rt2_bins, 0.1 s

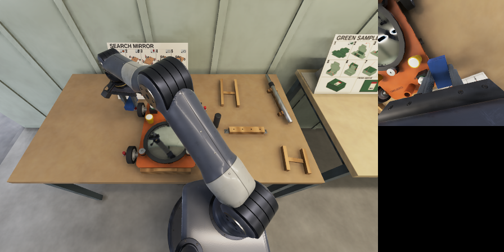R 506 427 149, 0 0 -100, 14 99 0, 37. Base. Head 0 57. Camera 10 154 716, 54 0 -84, 0 -100 0

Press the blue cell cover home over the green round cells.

0 137 112 128 127 128 135 204 128 128 128 128 128
